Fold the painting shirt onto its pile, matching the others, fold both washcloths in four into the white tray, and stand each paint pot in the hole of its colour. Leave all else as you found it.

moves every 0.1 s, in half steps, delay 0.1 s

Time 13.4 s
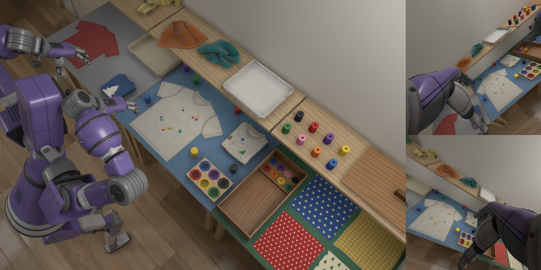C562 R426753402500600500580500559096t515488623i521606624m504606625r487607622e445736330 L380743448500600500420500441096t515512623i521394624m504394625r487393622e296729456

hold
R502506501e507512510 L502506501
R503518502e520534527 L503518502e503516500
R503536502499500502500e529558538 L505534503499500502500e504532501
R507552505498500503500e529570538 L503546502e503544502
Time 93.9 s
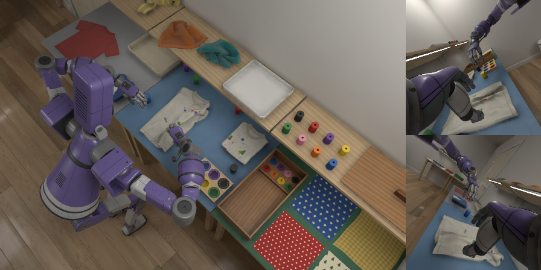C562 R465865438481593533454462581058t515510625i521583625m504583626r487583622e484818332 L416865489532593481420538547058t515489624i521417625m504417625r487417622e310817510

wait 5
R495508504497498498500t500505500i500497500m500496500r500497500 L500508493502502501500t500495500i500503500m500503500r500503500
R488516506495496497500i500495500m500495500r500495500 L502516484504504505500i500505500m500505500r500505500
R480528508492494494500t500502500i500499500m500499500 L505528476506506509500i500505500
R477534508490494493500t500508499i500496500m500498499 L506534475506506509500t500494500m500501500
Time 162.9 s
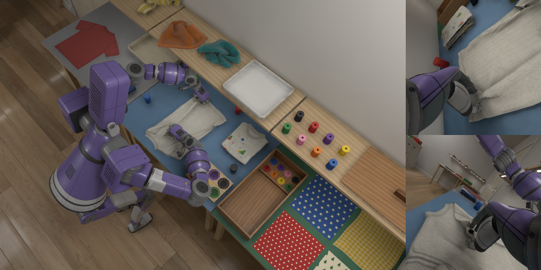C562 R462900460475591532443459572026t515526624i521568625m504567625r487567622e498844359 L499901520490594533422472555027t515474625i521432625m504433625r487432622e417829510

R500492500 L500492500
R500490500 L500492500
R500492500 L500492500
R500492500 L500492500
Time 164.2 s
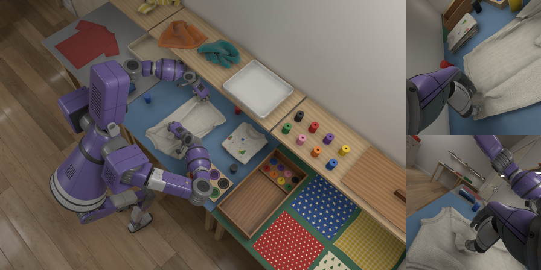C562 R462892460478593529443464574034t515522624i521571625m504571625r487572622e499839359 L498893520493596529421477557034t515477624i521429625m504429625r487428622e414826513

R531446495488510489500 L465446490486502492500
R546460491490512490500 L451460482486504495500
R565468488491512491500 L440466474488504496500
R583470488491512491500 L429468469490504497500
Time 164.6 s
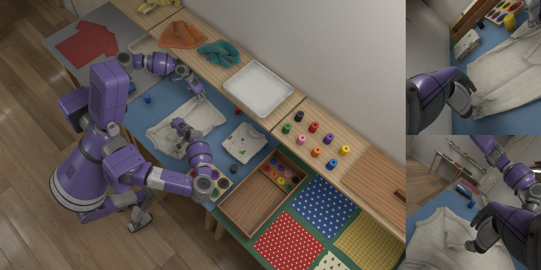C562 R470882458487596523446473580036t515521624i521572625m504572625r487573622e501828358 L490883517498598520421487559036t515478624i521427625m504428625r487427622e403821520

R594474488491510491500 L421472463488506499500e416484531
R599476492491510491500 L419474459488506499500e420484526
R598480496493512490500 L417480458487506498500e416490521
R594486503493512490500 L421486456488504499500
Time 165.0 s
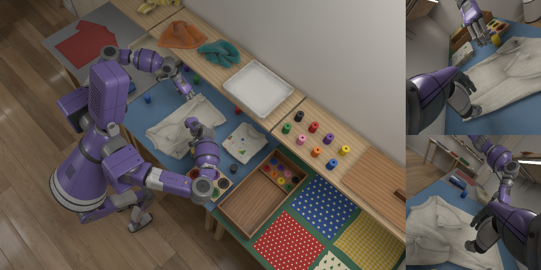C562 R489877456494598518452481585036t515521624i521572625m504572625r487573622e501824355 L474877509501599513423493563036t515478624i521427625m504428625r487427622e387818527

R584488513493512490500 L429488459490504497500
R574494521491512491500 L437494458488506499500
R560496530493510493500 L453496459488506499500
R547502538496508495500e509494543 L467500457493506500500
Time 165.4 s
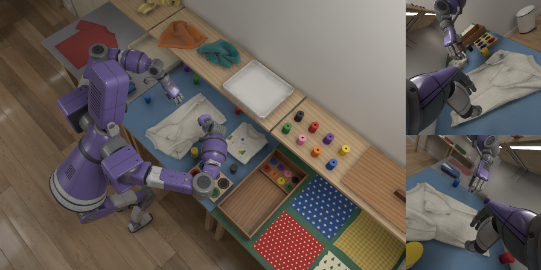C562 R507875459502599512458489590036t515521624i521572625m504572625r487573622e503822361 L460875499503600504425500566036t515478624i521427625m504428625r487427622e370818530

R540508541499506494500e508494547 L480504449494506501500e493496503
R540510541499506494500 L493506441
R540514541496506495500 L506506433497504500500
R537518544496506495500 L515510424497506500500
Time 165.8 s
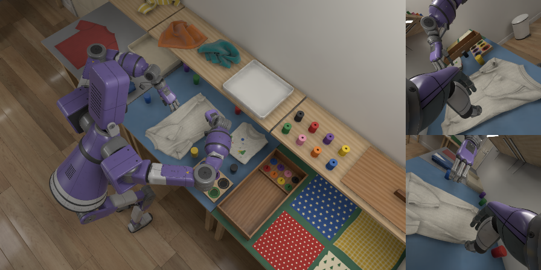C562 R515876466505599511462491592036t515521624i521572625m504572625r487573622e504821368 L457875489503600502427501568036t515478624i521427625m504428625r487427622e370818530

R537524544498506496500 L525514417496506502500
R537528544499506494500 L534516411494506501500e575504487
R537532544499506494500 L542518410496506499500
R535534544499506494500 L547520410497506500500
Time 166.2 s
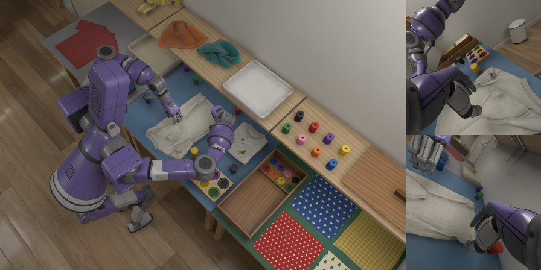C562 R524882476508599509466495594036t515521624i521572625m504572625r487573622e504825383 L464879470502600499431502572036t515478624i521427625m504428625r487427622e386819527

R528530540498504496500 L543520423497504500500
R522524531498504496500 L537518438
R511514515 L522510466498502499500
R504504505
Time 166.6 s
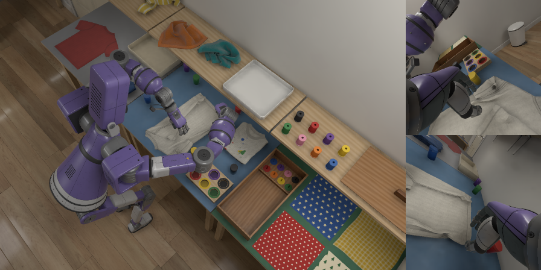C562 R528887482510599507468497595036t515521624i521572625m504572625r487573622e502828391 L471882457502600498432503573036t515478624i521427625m504428625r487427622e397821523

hold
hold
hold
hold
hold
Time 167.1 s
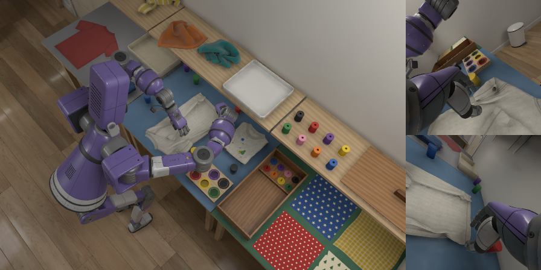C562 R528887483511599507468497595036t515521624i521572625m504572625r487573622e502828392 L471882457502600497432503574036t515478624i521427625m504428625r487427622e398822523

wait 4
R503502500502498501500 L503504490t500499500r500502500e511494495
R504506501502496501500 L505510476502500501500t500495499i500502500m500501500
R506510502500496500500 L506518465503500502500t500498500i500501500m500502500
R507514500499494502500 L505522459t500497500i500501500m500501500
R509518501500494503500 L505526459503500502500t501493499i500504500m500502500
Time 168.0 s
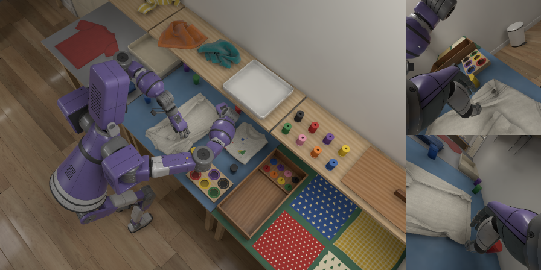C562 R529888483510599508466496594036t515521624i521572625m504572625r487573622e502829393 L472884453501600498433502574032t515475624i521429625m504428625r487429622e402821521

R508522503500492503500 L505528462502500504500t500500501i500501500m501500500
R507524500500494500500 L505530472503500502500t500503500m500501500
R504526501500494500500 L503532478503500502500t499505501
R503528500500494500500 L502534484503500502500
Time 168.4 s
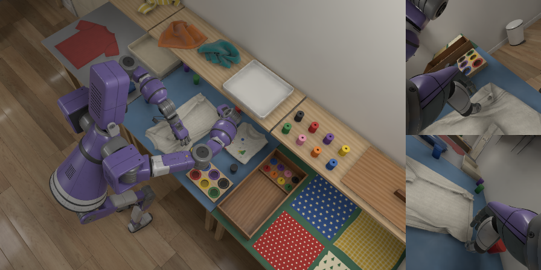C562 R531892483508599508462495592036t515521624i521572625m504572625r487573622e500832397 L473890445499600500432499574029t515474624i521430625m504430625r487429622e409824517

R502530501502494501500 L501534491503500502500
R500534500 L501538496
R500536500 L500538497e505518493
R500534500 L500534500e505514493
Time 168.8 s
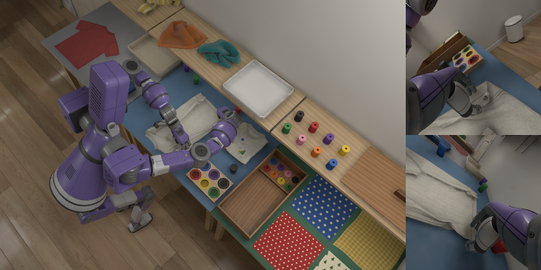C562 R531898483508599509458495591036t515521624i521572625m504572625r487573622e498836401 L473897443497600503433496574032t515477625i521430625m504430625r487429622e411829514

R500528500 L500526500
R500518500 L500516500
hold
hold
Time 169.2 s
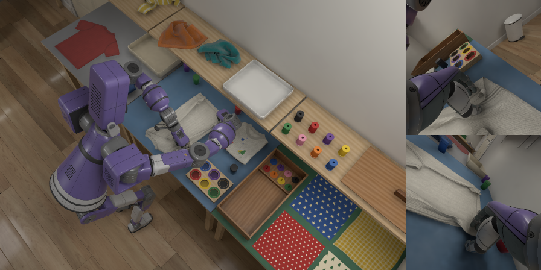C562 R531904483508599510459494591036t515521624i521572625m504572625r487573622e496839402 L473903443498600503433496574032t515477625i521430625m504430625r487429622e412831514

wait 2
R499502502t500504500i500497500m500497500r500496500 L501500498t500498499r500502500
R499502504t500503500i500498500m500499500r500494500 L504500498t501494499i500502500m500501500r500505500
R498502506t500509499i500495499m500498499r500494500 L505500496t501488497i500505499m500502499
R497502505t501510498i500495499m500498499r500495500 L505500496t501485496i500508498m500504499
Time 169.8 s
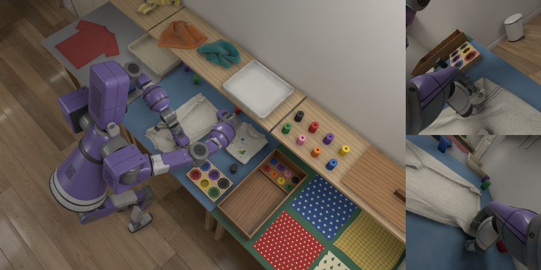C562 R531904484508599509459495591033t515523624i521570625m504571625r487569622e496839403 L473903443498600503433496574028t515474624i521431625m504431625r487432622e412831513

R497502505t501514497i500493498m500496499 L503500495t501487497r500502500
R498502506t501507499i500496500m500497500 L503500495t499506502i500498501m500500501r500503500
R498500506t500508498i500495499m500496500r500498500 L503500495t499507503i500499502m500502501r500504500
R498500506t500506499i500495500m500496500r500497500 L505500496t499506503m500503501r500506500
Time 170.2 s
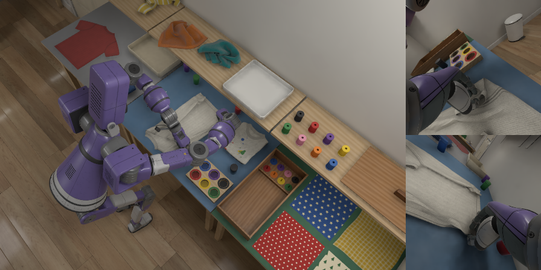C562 R530904485508599509459495591015t516535622i521563624m504567624r487565622e496839404 L474903442498600503433496574016t516465622i521435624m504433625r487436622e413831513

R497500508t500506498i500495499m500496499r500496500 L506500495t500500501i500503500r500506500
R497502508t500504499m500496499 L505500493t500497501i500505500m500504500r500506500
R497500505t500504499i499496499r500497500 L503500495t500496500m500505500r500506500
R499500502m500498500 Lt500496500i500504500r500506500
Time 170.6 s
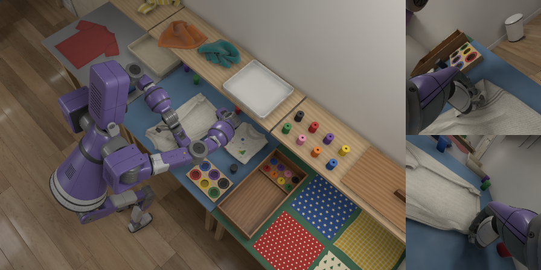C562 R530904486508599509459495591005t516541620i521558623m504562623r487561622e495839406 L475903441498600503433496574014t515467624i521438625m504438625r487443622e414832512

R500500500m500498501r500498500 Lt500495500i500505500m500505500r500506500
Rt500503500i500498500r500498500 Li500505500m500505500r500506500
Ri500497500m500498500 Lt500496500i500505500m500505500r500506499
Rt500504499m500498499r500498500 Lt500495500i500505500m500505500
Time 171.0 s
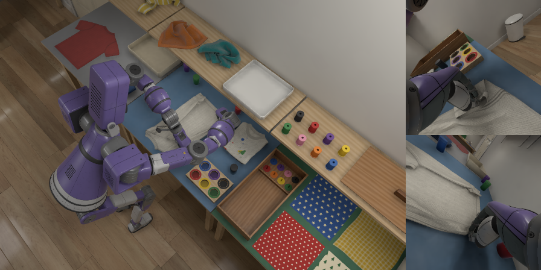C562 R530904486508599509459495591001t516542621i520557623m504560624r487559622e495839406 L475903440498600503433496574004t515462624i521444625m504444625r487450622e414832512

Rt500505499i500495499m500497499r500497500 Li500505500m500505500
Lt500495500i500505500m500505500
Rm500498500 Lt500495500i500506499m500505500
Rt500506498i500494498m500498500r500498499 Lt500494500m500505500
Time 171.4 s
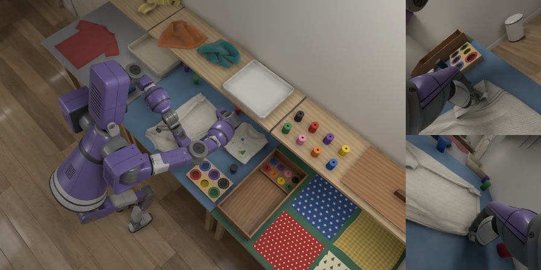C562 R530904486508599509459495591000t516543621i520557624m504557623r487556622e495839406 L475903440498600503433497574000t515459625i521448626m504449625r487453621e414832512

Lt500496498m500501499
Lt501488496i499509497m501505498
Rt500506498m500499500r500499500 Lt502481493i498512495m501506497
Lt502479493i498513495
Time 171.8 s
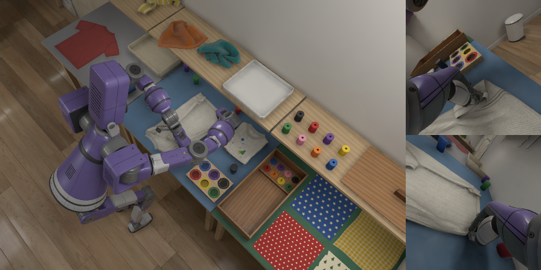C562 R530904486508599509459495591000t516543621i521556624m504556623r487554621e495839406 L475903440498600503433496574000t515458625i522450626m504452625r487453621e414832512

L500498500m500506497
R499498502498500499500t500507498i500493498m500499500r500499500 L500490500
R499494502e504486501 L499482502498500499500
R496490502497500498500e506484499 L499472504
